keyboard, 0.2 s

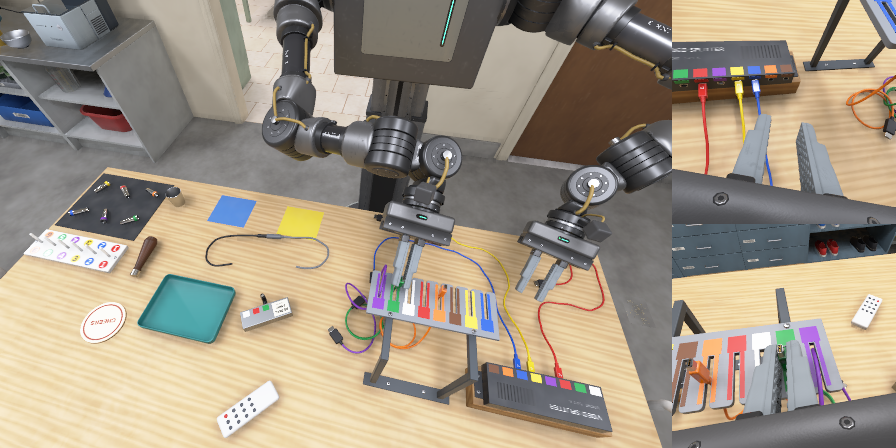R 110 468 234, -27 52 -81, -96 -16 22, 7. L 368 541 249, -41 64 -65, -85 1 53, 24. Base. Camera 693, 0 80 60, 100 0 0

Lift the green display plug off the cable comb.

R> a3 x7 B 0 0 0.1
